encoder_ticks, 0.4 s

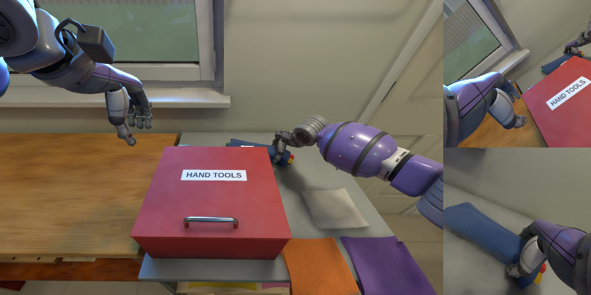R joints 88 41 -76 74 55 -50 51, 645 -216 870, -3 19 -98, 99 -14 -6, 47, tips 15 17 124, 21 80 125, 4 79 125, -13 76 122. L joints 109 54 -54 131 75 -103 64, 425 162 1153, -4 0 -100, -100 8 4, 40, tips 15 -20 124, 21 -75 125, 4 -75 125, -13 -75 122. Torso joints 453. Base. Head 0 42. Camera 161 0 1345, 74 0 -67, 0 -100 0
3045,2520,1187,2890,2669,1476,2627,47,15,17,124,21,80,125,4,79,125,-13,76,122,3284,2666,1432,3540,2906,876,2774,40,15,-20,124,21,-75,125,4,-75,125,-13,-75,122,453,0,0,2048,2047,2525

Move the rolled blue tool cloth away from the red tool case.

3044,2525,1188,2893,2672,1477,2623,33,15,26,123,21,75,125,4,76,125,-12,75,122,3285,2666,1432,3540,2906,876,2774,40,15,-20,124,21,-74,125,4,-74,125,-13,-75,122,453,0,0,2048,2047,2525
